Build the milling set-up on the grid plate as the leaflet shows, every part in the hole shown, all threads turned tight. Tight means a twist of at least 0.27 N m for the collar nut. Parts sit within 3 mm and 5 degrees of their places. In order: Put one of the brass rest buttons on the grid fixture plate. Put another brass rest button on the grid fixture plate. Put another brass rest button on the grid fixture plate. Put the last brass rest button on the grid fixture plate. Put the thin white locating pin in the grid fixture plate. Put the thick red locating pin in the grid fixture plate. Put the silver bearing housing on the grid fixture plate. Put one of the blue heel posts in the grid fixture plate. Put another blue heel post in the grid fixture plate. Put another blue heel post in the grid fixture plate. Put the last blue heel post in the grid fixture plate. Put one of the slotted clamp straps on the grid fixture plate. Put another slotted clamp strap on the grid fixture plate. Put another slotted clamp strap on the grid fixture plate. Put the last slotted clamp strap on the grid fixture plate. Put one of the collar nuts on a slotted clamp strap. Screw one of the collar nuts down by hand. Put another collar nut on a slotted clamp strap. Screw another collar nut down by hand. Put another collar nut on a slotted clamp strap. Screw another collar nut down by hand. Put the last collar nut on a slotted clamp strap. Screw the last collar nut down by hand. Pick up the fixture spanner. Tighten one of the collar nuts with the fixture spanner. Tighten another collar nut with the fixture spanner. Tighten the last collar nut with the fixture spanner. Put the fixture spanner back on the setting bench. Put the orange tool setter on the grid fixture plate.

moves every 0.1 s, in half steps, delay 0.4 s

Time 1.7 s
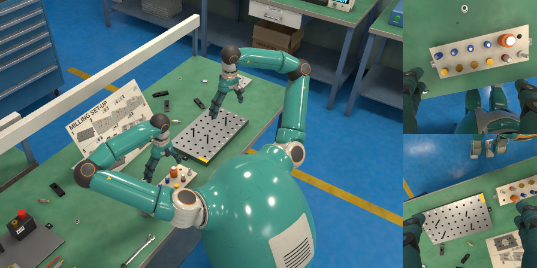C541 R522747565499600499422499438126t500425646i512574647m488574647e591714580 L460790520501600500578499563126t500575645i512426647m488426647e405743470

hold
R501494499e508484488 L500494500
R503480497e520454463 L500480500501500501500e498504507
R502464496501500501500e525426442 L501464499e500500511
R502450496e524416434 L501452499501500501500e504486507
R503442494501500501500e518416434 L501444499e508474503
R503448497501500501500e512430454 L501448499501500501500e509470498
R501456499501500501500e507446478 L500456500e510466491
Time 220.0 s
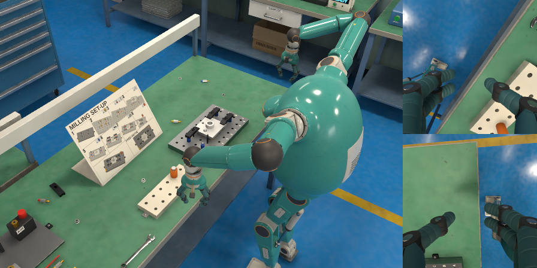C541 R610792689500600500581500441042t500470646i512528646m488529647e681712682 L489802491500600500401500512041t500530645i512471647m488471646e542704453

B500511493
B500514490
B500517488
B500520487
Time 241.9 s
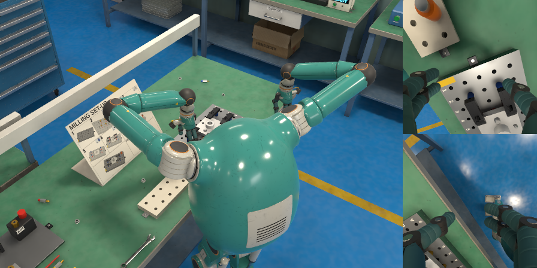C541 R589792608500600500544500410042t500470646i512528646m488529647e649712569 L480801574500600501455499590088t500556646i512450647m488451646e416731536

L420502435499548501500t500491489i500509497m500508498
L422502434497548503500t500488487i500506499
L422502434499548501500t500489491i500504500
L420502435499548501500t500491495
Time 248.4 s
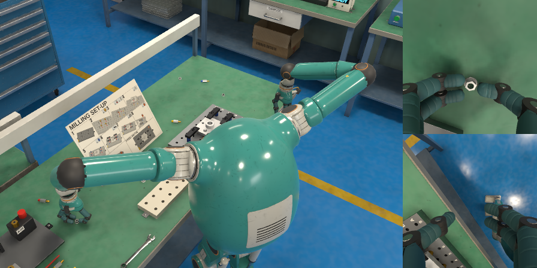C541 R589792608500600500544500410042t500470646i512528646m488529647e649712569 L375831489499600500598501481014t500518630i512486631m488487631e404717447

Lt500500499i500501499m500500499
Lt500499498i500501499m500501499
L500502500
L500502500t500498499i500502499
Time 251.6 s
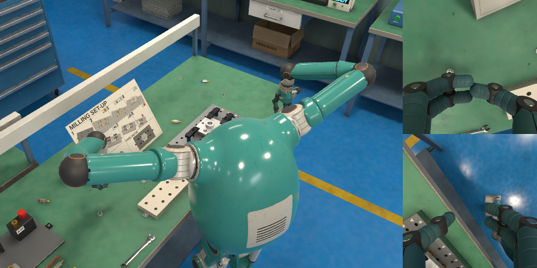C541 R589792608500600500544500410042t500470646i512528646m488529647e649712569 L404803512500600501585500553000t500509628i512496629m488497629e407711444

L483530474501478501500t500514503i500482501m500482501
L479544467500472500500t500514501
L479548464500468500500i500489501m500488501
L481546466500468500500m500494500
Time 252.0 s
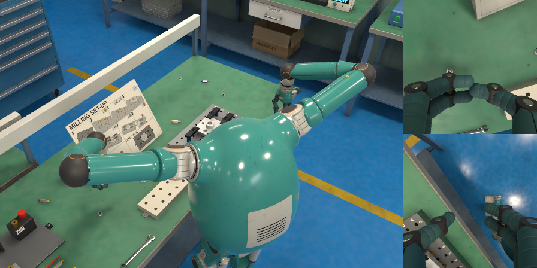C541 R589792608500600500544500410042t500470646i512528646m488529647e649712569 L403803511500600501584500555000t500508628i512497629m488497630e408711443

L483540469500472500500i500497500
L486534474500478500500
L492520486500488500500
L497508494500496500500
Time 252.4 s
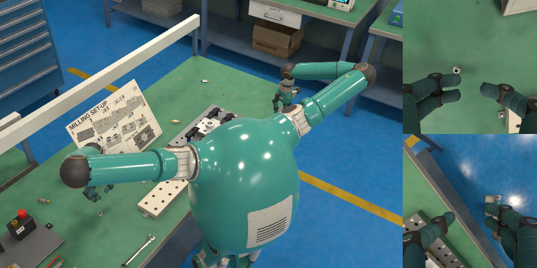C541 R589792608500600500544500410042t500470646i512528646m488529647e649712569 L399812505499600501571500571026t500523630i512480631m488480631e408711442

hold
hold
L501512501500494500500
L500528500499488499500
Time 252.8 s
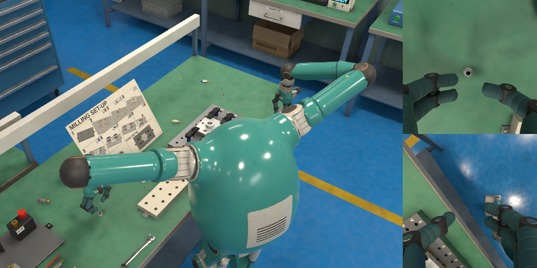C541 R589792608500600500544500410042t500470646i512528646m488529647e649712569 L396819499499600501558499581030t500524629i512477631m488477631e408711443

L500536500499484499500
L500538500499484499500
L499534499499488501500
L499526499499494501500
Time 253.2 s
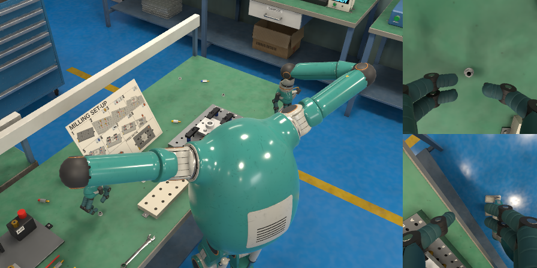C541 R589792608500600500544500410042t500470646i512528646m488529647e649712569 L396820499499600501556499583030t500524629i512477631m488477631e408712443

L501514499500498500500
hold
L500500500
hold
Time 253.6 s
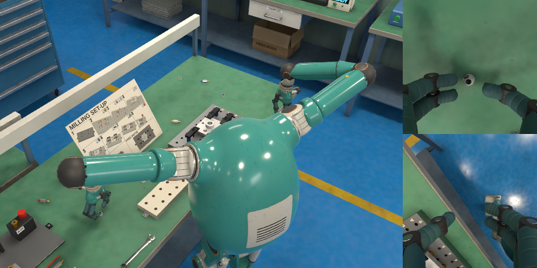C541 R589792608500600500544500410042t500470646i512528646m488529647e649712569 L396828499500600500547500588030t500524629i512477631m488477631e404716447

hold
L500504500
L499506499
L497506500
L497504500
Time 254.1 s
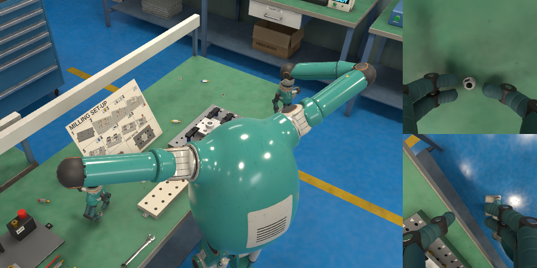C541 R589792608500600500544500410042t500470646i512528646m488529647e649712569 L396830499500600500546500589030t500524629i512477631m488477631e404717448

L500504500
L500504500
L500504500
L500506500
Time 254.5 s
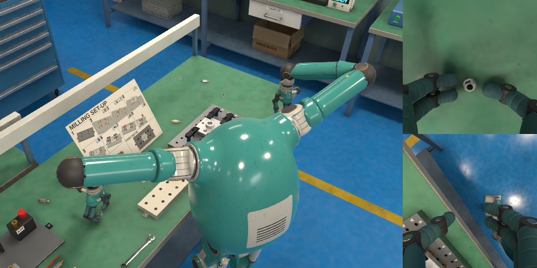C541 R589792608500600500544500410042t500470646i512528646m488529647e649712569 L396831499500600500546500589030t500524629i512477631m488477631e403717448

hold
L500500500
L500494500
hold
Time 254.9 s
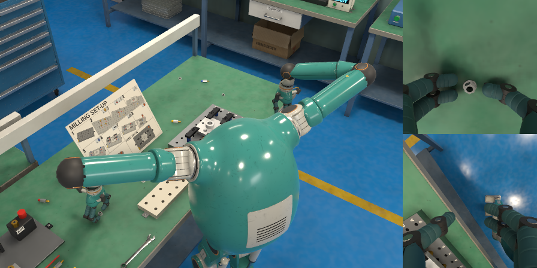C541 R589792608500600500544500410042t500470646i512528646m488529647e649712569 L396832499500600500546500589030t500524629i512477631m488477631e403718448

L500498500
hold
hold
L500498500t500496500i500502500m500502500
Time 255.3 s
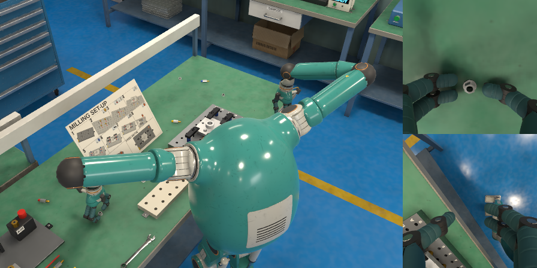C541 R589792608500600500544500410042t500470646i512528646m488529647e649712569 L396832499500600500546500589030t500524629i512477630m488477630e403718448

L500496500t500494500i500505500m500505500
L500496500
Li500505500m500505500
Lt500498500i500505500m500505500
Lt500498500i500505500m500505500
Lt500497500i500505500m500505500
